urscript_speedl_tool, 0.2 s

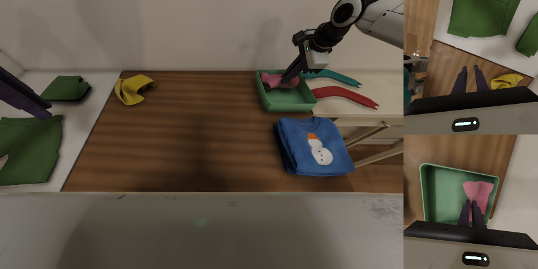R 345 353 488, 0 94 33, 0 -33 94, 8. L -391 247 225, 0 100 4, -50 -3 87, 22. Base. Head 0 58. Camera 422, 0 85 53, 100 0 0

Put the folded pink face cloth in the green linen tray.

speedl(in_tool([0.001, -0.060, 0.017, 0.18, -0.01, 0.01]), a=5) # right
rq_move(244) # right
speedl(in_tool([0.000, 0.000, 0.000, 0.00, 0.00, 0.00]), a=5) # left
rq_move(211) # left
set_base([0.000, 0.000, 0.00])
set_head([0.00, 0.00])
